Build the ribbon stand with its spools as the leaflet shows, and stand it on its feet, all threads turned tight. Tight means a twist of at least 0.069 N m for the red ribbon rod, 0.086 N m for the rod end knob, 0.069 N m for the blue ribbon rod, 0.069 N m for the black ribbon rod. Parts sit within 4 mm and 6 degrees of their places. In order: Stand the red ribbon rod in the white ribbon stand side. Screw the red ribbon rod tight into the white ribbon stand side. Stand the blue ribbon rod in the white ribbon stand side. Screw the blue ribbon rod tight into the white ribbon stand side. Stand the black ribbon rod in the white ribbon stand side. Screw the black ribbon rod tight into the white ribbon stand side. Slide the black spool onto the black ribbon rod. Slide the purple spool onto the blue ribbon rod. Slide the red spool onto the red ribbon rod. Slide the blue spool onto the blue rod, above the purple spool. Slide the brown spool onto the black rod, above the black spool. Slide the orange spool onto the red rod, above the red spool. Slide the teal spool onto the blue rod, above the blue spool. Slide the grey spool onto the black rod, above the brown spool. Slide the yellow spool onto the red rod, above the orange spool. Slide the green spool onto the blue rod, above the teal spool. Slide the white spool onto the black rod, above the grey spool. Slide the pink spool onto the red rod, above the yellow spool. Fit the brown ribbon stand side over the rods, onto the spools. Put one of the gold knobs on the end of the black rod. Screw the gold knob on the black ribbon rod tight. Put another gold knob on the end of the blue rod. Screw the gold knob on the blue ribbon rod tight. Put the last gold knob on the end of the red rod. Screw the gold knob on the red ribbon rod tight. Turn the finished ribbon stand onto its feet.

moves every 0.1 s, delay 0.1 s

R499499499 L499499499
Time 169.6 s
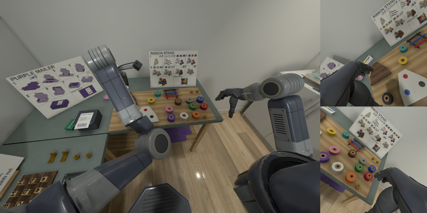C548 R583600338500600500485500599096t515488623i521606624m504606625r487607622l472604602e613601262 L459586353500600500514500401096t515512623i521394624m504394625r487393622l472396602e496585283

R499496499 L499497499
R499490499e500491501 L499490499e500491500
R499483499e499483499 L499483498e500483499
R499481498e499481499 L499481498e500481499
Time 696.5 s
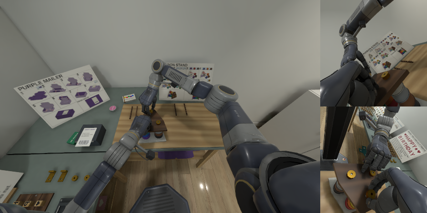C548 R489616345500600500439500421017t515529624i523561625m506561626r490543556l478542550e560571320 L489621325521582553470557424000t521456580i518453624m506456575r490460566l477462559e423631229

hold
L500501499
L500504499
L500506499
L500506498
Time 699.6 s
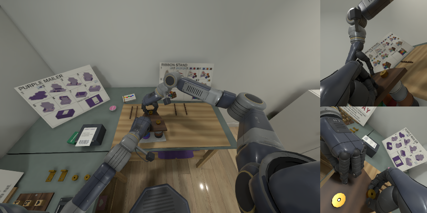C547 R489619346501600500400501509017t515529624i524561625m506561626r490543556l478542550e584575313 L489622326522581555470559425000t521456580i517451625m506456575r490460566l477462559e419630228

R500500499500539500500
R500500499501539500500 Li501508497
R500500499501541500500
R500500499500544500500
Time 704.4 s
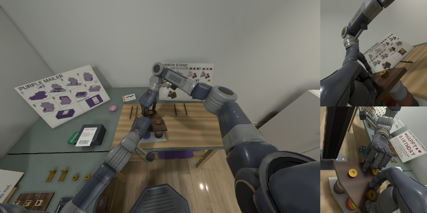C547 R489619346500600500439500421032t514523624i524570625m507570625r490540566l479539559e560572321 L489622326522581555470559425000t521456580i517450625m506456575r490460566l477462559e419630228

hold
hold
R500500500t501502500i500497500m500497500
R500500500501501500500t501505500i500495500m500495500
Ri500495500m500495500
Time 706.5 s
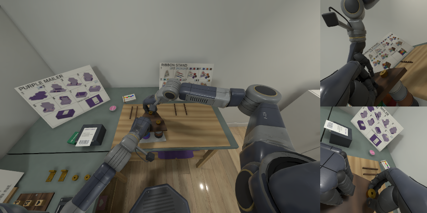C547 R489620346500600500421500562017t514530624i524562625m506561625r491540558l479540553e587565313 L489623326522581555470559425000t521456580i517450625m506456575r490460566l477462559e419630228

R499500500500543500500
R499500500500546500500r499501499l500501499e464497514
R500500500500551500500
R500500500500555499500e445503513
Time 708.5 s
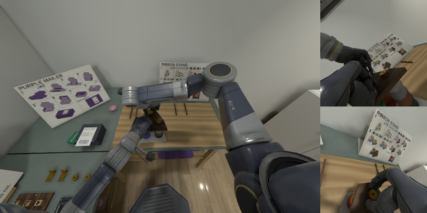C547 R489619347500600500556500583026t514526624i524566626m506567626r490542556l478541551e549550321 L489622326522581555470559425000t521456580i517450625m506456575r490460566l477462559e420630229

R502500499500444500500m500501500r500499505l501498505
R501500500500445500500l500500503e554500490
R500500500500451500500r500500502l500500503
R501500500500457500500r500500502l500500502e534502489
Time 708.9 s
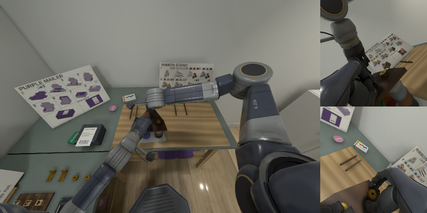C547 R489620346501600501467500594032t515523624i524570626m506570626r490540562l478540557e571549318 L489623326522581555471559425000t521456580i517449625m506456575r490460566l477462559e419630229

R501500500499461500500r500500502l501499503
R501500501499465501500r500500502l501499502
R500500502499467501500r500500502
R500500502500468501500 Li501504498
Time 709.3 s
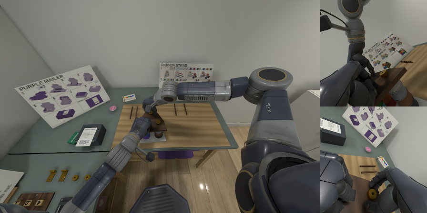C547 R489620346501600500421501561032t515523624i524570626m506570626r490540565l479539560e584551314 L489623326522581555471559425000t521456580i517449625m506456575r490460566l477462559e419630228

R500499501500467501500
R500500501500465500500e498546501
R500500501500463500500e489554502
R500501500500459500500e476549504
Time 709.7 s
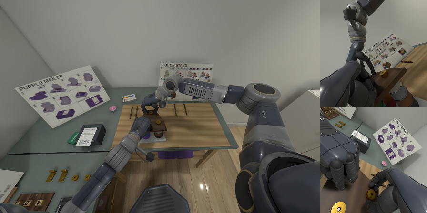C547 R488619347500600501402500521032t515523624i524570626m506570626r490540566l479539560e586564314 L489623326522581555471559425000t521456580i517450625m506456575r490460566l477462559e419630228

R501501500500453499500
R501501499500447499500 L500513501i500503499
R499500500500444499500e445487516
R499499500500454500500
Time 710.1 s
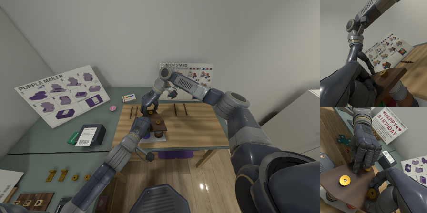C547 R489620346500600500412500453032t515523624i524570626m506570626r490540566l479539560e571577317 L489623326522581555471559425000t521456580i517450625m506456575r490460566l477462559e419630228

R500499500500476500500e474489505
R501500500
hold
hold
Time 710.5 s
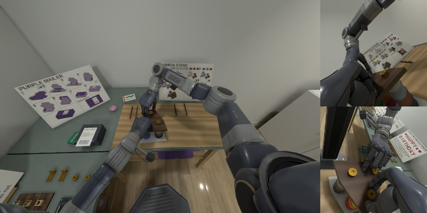C547 R489620346500600500439499420032t515523624i524570626m506570626r490540566l479539560e559572321 L489623325522581555471559425000t521456580i517449625m506456575r490460566l477462559e419630228

Rt500505500i500494500m500494500
R500500501501501500500
Rt500505500i500494500m500494500 Li501505498
R501500500500501500500t500504500i500494500m500494500
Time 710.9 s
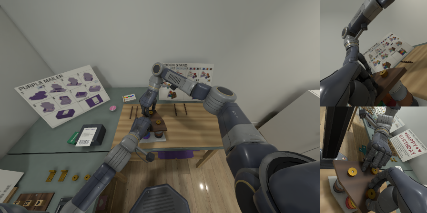C547 R489620346500600501439500421023t515527624i524565626m506565626r490540566l479539560e559572321 L489623325522581555471559425000t521456580i517449625m506456575r490460566l477462559e419630228

Rt500504500i500494500m500494500
R501500500500501500500t500499500i499499500m500494500
Rt500502499i499497499m500498499
R501500500500505500500t501508498i499495498m500497498r500500499l500500499
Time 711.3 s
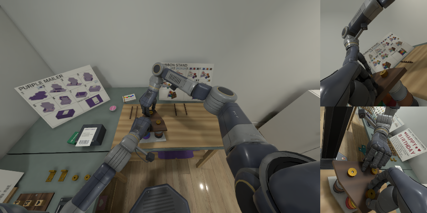C547 R489619346500600500438500422019t515527625i524563626m506560626r490540566l479539560e560572321 L489623326522581555471559425000t521456580i517449625m506456575r490460566l477462559e419630228

R501500501500524500500t501513497i499492498m500496497r500500497l500500497
R501500501500543500500t501511498i499494498l501500497e544507491
R501500500500550500500i499493498r500500497
R501500500500551500500t502511497i498492498m499495498r500500497l501501497e543500486 Li500504498
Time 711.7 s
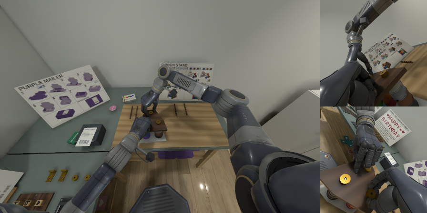C547 R489619346501600500410501456017t514530624i524562626m507560625r490540563l479539557e570574318 L489622326522581555471559425000t521456580i517449625m506456575r490460566l477462559e419630228

R500500500501548501500t503513496m499494497
R500500499501543501500r500500497e526485491
R500500499500539501500m500494498r500500497l500500498
R500500499500538501500i499491497m500495498l500500498e508485498
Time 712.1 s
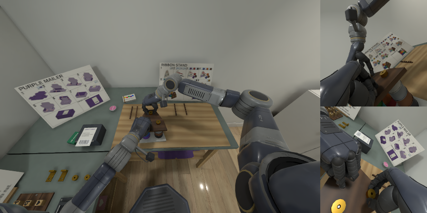C547 R489620346501600501403501524016t514530624i524562626m506560625r490540560l479540554e585571313 L489623326522581555471559425000t521456580i517449625m506456575r490460566l477462559e419630228

R500500499500538501500
R500500499500538500500r500501498l500501498
R499500499500541500500
R499500500500544500500
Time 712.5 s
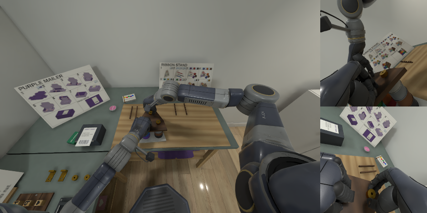C547 R489619346500600500426500567016t513530624i524562626m506560625r491540558l479540552e586565314 L489622326522581555471559425000t521456580i517450625m506456575r490460566l477462559e419630228

R499500500500547500500t504513497r499502499l500501499
R499500500500552500500e451499515
R499499500500556499500 Li500503499
R499499500500557499500e441504509
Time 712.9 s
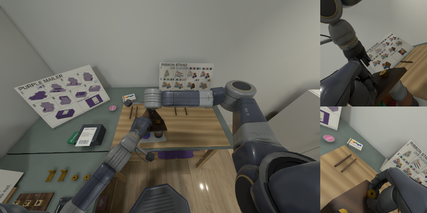C547 R489619347499600500499500600016t513529624i524561626m506560625r490542556l478542551e571565319 L489622326522581555470559425000t521456580i517450625m506456575r490460566l477462559e419630229

R499500499500557499500e442498504
R499500499500557499500e445479501 Le500498499
R499500499500547499500t505514496r500501500e456472498 Le500502500
R499499499500524499500 Li501504498
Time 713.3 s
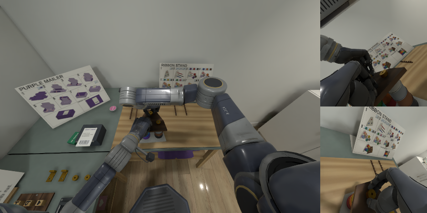C547 R489620347500600501574499567016t513530624i524561626m506560625r490542556l478542551e548563322 L489623326522581555471559425000t521456580i517449625m506456575r490460566l477462559e419629228

R499499500499507500500
hold
hold
R500500500500500500500
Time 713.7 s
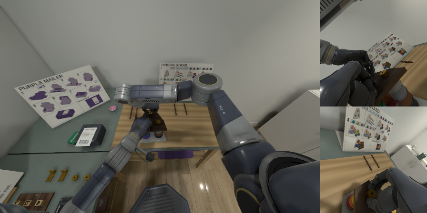C547 R489620346500600501582499557016t513530624i524561626m506560625r490543556l478542551e542559321 L489623326522581555471559425000t521456580i517449625m506456575r490460566l477462559e419630228

hold
Rt506513496
hold
Rt504509498i499494498m500496499
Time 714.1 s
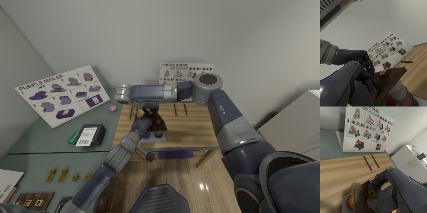C547 R489620346500600502582499557016t514530624i524561626m506560625r490543556l478542551e542559321 L489623326522581555471559425000t521456580i517449625m506456575r490460566l477462559e419630229

Rt500502500i500499500m500499500
R499499501499499500500t499499500i500501500m500501500e498494500
Rt500498500i500502500m500503500e498493499 Le499500500
R499500500499492500500t500497500i500504500m500504500
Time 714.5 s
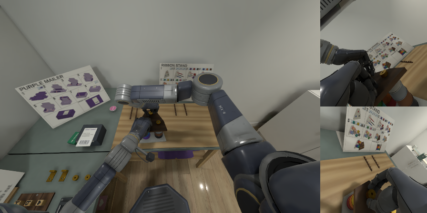C547 R489621347500600501581499558019t513528624i525562626m506562626r490543556l478542551e542559321 L489624326522581555470559425000t521456580i517449625m506456575r490460566l477462559e418630228

R500500500499472499500t501495500i500507500m500506500r500500501l500500501 Li500504498
R501500500499453499500t501496500i499507500m500508500r500499502l500499504e536485501
R501501499499446500500r500498506l501497504 L500512502
R501500499499444500500t501499500m500503500r500499504l500499504e553490496
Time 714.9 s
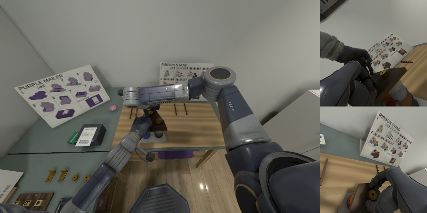C547 R489619347501600500544499590031t514524624i524570626m506569626r490542558l478541553e551554322 L489622326522581555471559425000t521456580i517449625m506456575r490460566l477462559e419630229

R501500499500443500500t501500500e554493492
R501500499500445500500i500499500m500499500r500500502l500500502e554495488
R501500499500451501500
R500499500500456501500r500500502l501500502e534502488
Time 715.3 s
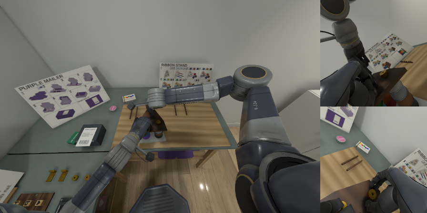C547 R489620346501600501463500593032t515523624i524570626m506571626r490541562l478540556e573551318 L489623326522581555471559425000t521456580i517450625m506456575r490460566l477462559e418629229

R500500501499460500500r500500502
R500500502499464500500r500500502l500500502
R500499501500467501500r500500502 Li500503499
R500499501500467501500
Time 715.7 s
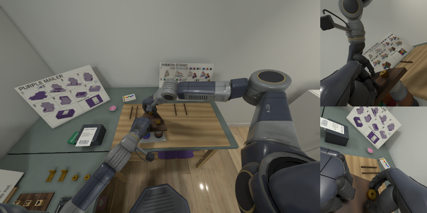C547 R488620346501600500421501561032t515523624i524570626m506570626r490541564l478540558e584553314 L489623326522581555470559425000t521456580i517450625m506456575r490460566l477462559e419630229

R500500500500465500500r500499501l501500501
R500500500500464500500r500499501e493544502
R500500500500462500500e485546503
R501501500499457500500
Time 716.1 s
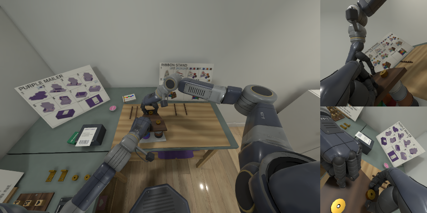C547 R488619346500600501400500507032t515523624i524570626m506570626r490540566l479539560e585566314 L489623326522581555470559425000t521456580i517449625m506456575r490460566l477462559e419630229

R500501500500451499500
R499501500500447499500e451497515 Li500504498
R500500500500446500500
R500499500500463500500
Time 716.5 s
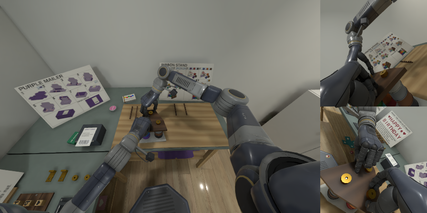C547 R489620346500600500416500445032t515523624i524570626m506570626r490540566l479539560e569573319 L489623326522581555470559425000t521456580i517449625m506456575r490460566l477462559e418630228

R500499500500485499500
R501499501501497499500
Li500503499
Rt500502500i500496500m501497500
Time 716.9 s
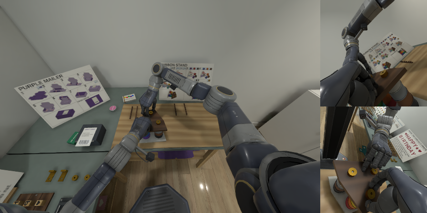C547 R488619346500600500439500421032t515523624i524570626m506570626r490540566l479539560e559572321 L489622326522581555470559425000t521456580i517450625m506456575r490460566l477462559e419630228

Rt500505500i500493500m501495500
Rm500495500
R501501500500501500500t500505500i500493500m500494500
Rt500504500i500498499m500494500
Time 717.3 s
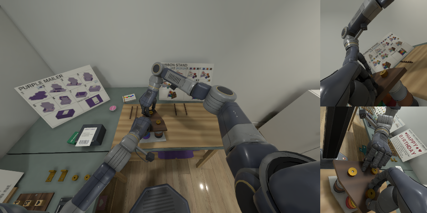C547 R488619346500600500439500421022t515528624i524564626m506565626r490540566l479539560e559572321 L489622326522581555470559425000t521456580i517449625m506456575r490460566l477462559e419630228

R501500500500501500500t500499500m500494500
R500500500500501500500m500497500 L500512502i500504498
R501500500500501500500t501505499i499494499m500498499
R501500500500503500500t501511498i499492499m500496498r500500497l500500497
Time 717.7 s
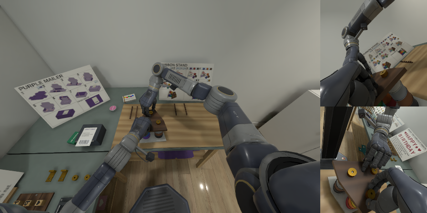C547 R488619346500600500438500422020t515527625i524563625m507561626r490540566l479539560e559572321 L489622326522581555470559425000t521456580i517449625m506456575r490460566l477462559e419630229

R501501501500519500500t501509498i499493499e521502497
R501501501501539500500t501509497i499493498m499496497r500500497
R501501500501551500500t501510497m499495497r500500497l501501498e551504487
R501500500500554501500t502511497i498492497r500500497l501501498e547496486
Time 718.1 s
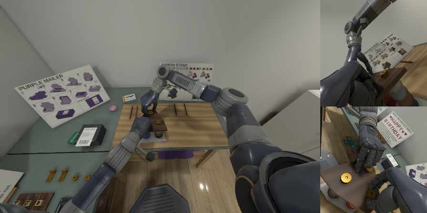C547 R489619346501600501412502452017t514529624i524562626m506561625r490540563l479540557e569573319 L489622326522581555470559425000t521456580i517449625m506456575r490460566l477462559e419630229

R501500500500549501500t502513497i498491497l501501498e537486488
R500500500500542501500r500500497l500500498
R500500500501539501500l500500498e516474495
R500500500501537501500r500501497l500500498e508466498
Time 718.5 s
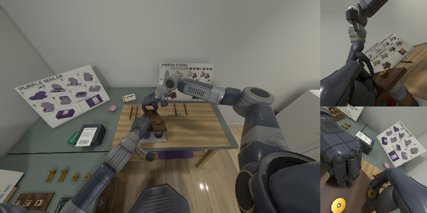C547 R489620346501600500402501521016t514529624i524561626m506560625r490540560l479540554e585568314 L489622326522581555470559425000t521456580i517450625m506456575r490460566l477462559e419630229

R500500499500535501500
R500500499500535501500m500496499l500501498e491475503 Li500503499
R500500500500536500500
R500500500500539500500r499501499
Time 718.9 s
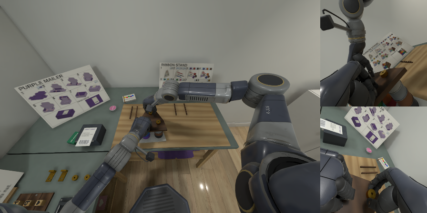C547 R489619346500600501427500568016t514530624i524561626m506561625r490541557l479541552e585555314 L489622326522581555470559425000t521456580i517450625m506456575r490460566l477462559e419630229

R500500500500542500500e471495511
R499500500500547500500
R499500500500553500500t503512497r500501499e450501513
R499500500500556500500
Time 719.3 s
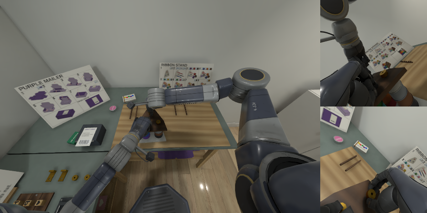C547 R489619346500600500485500599016t513530624i524561625m506560625r490542557l478542551e573553319 L489622326522581555470559425000t521456580i517449625m506456575r490460566l477462559e419630229

R499500500500557500500e443508507
R500500500500557500500
R500501499500556499500e448497498
R499500499499540499500e462485496 Le499500500
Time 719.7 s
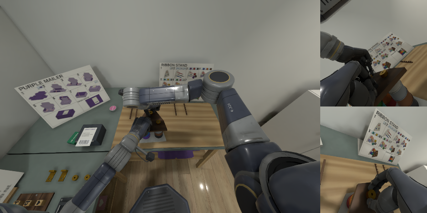C547 R489620347499600501556499583016t513529624i524560625m506560625r490542556l478542551e551557322 L489623326522581555470559425000t521456580i517449625m506456575r490460566l477462559e419630229

R499499499499517500500t505513496r500501500 L500513502
R500500499499504500500 Li501504498
R500500500
Rt504511497
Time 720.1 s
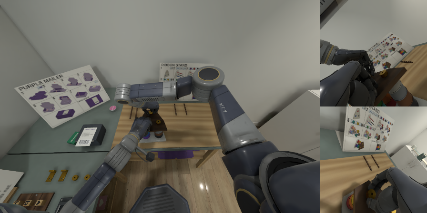C547 R489620346500600501582499557016t514530624i524561626m506561625r490543556l478542551e541553321 L489623326522581555471559425000t521456580i517449625m506456575r490460566l477462559e419630229

Rt502505499i499496499m500498499
Rt500499500i500501500m500501500e499494499
R500500500499499501500t500498500i500502500m500502500
R500500499499498500500t500498500i500503500m500503500e500492499
R500501500499483500500t500496500i500504500m500504500e509486499 Li500504498
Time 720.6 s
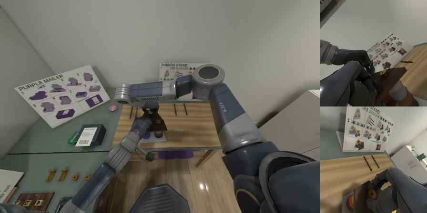C547 R489619347500600501582499558019t513528624i524562626m506562625r490543556l478542551e541552321 L489623326522581555471559425000t521456580i517449625m506456575r490460566l477462559e419630229

R500501500499461500500t501495500i500507500m500508500r500499502l500499502
R502500499499448500500t501497500m500508499r500498506l500498505
R502499499500444500500m501504500r500499504l500499504
R501500499500444500500t501500500r500497504e553495495
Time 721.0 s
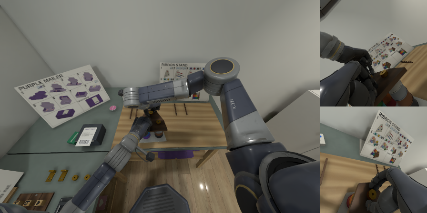C547 R489620347500600500544500590031t514523624i524569626m506570625r490542558l478540553e552546321 L489622326522581555471559425000t521456580i517449625m506456575r490460566l477462559e419630229

R500500499499444500500r500498504l500500502e553496491
R500500500499449500500
R501500500500456501500e539499488
R501500500500460501500r500501502l501500502
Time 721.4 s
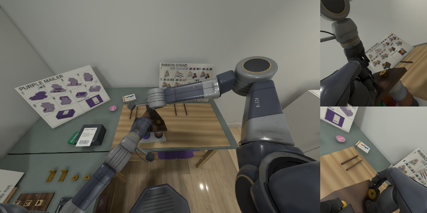C547 R489620346501600500472500596032t515523624i524570626m507571625r490539563l478540556e573545317 L489623326522581555471559425000t521456580i517449625m506456575r490460566l477462559e418630229

R500500500499464500500
R500499501499467501500
R500499502500469501500l500499501
R500500501500468501500
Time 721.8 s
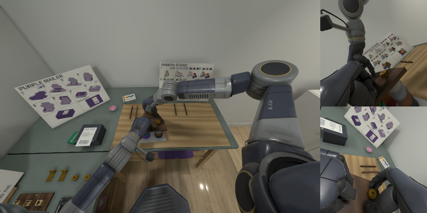C547 R489620346501600500419501559032t515523624i524570626m507570625r490540566l479540558e583547314 L489622326522581555471559425000t521456580i517449625m506456575r490460566l477462559e419630229

R500500500500466500500e504552501
R500500501500464500500e496561502
R501501501500462500500e484548504
R500501500500456499500
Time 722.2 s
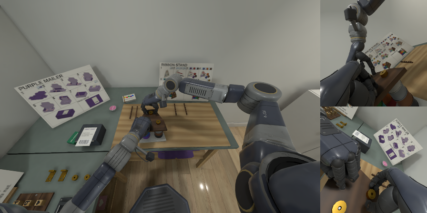C547 R489619346500600501401500513032t515523624i524570626m507570625r490540566l478539559e585566314 L489622326522581555471559425000t521456580i517449625m506456575r490460566l477462559e419630229

R500501500500451499500
R500500500500447500500e451498515 Li500503499
R500500500500447500500
R499499500500465500500
